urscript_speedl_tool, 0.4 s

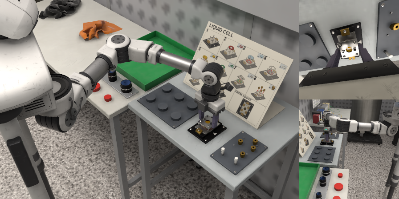R 187 952 991, 0 100 0, 65 0 -76, 56. Base. Camera 1006, -3 64 76, 100 4 0

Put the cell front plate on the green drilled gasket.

speedl(in_tool([0.000, 0.000, 0.000, 0.00, 0.00, 0.00]), a=5)
rq_move(98)
set_base([0.000, 0.000, 0.000])
